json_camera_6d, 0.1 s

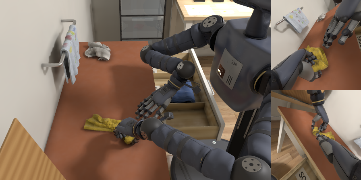R 107 107 1097, -5 79 61, -88 25 -40, 30, tips 55 104 74, 27 144 97, 4 153 102, -18 145 97, -40 123 85. L -21 185 1008, -10 68 72, 62 61 -49, 31, tips 15 -24 124, 21 -70 125, 4 -69 125, -13 -69 122, -28 -72 109. Base. Camera 1550, 0 -77 -63
{"right": {"position": [0.107, 0.107, 1.097], "rotation": [0.467, 0.557, -0.687, -0.883, 0.250, -0.398], "gripper": 0.030, "thumb": [0.055, 0.104, 0.074], "index": [0.027, 0.144, 0.097], "middle": [0.004, 0.153, 0.102], "ring": [-0.018, 0.145, 0.097], "little": [-0.040, 0.123, 0.085]}, "left": {"position": [-0.021, 0.185, 1.008], "rotation": [0.778, -0.399, 0.485, 0.620, 0.613, -0.490], "gripper": 0.031, "thumb": [0.015, -0.024, 0.124], "index": [0.021, -0.070, 0.125], "middle": [0.004, -0.069, 0.125], "ring": [-0.013, -0.069, 0.122], "little": [-0.028, -0.072, 0.109]}, "base": [0.000, 0.000, 0.000]}

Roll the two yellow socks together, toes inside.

{"right": {"position": [0.107, 0.107, 1.097], "rotation": [0.467, 0.557, -0.687, -0.883, 0.250, -0.398], "gripper": 0.029, "thumb": [0.055, 0.104, 0.074], "index": [0.027, 0.143, 0.097], "middle": [0.004, 0.153, 0.102], "ring": [-0.018, 0.145, 0.097], "little": [-0.040, 0.123, 0.085]}, "left": {"position": [-0.023, 0.184, 1.010], "rotation": [0.778, -0.402, 0.482, 0.618, 0.626, -0.476], "gripper": 0.023, "thumb": [0.015, -0.028, 0.124], "index": [0.021, -0.066, 0.125], "middle": [0.004, -0.064, 0.125], "ring": [-0.013, -0.064, 0.122], "little": [-0.028, -0.067, 0.109]}, "base": [0.000, 0.000, 0.000]}
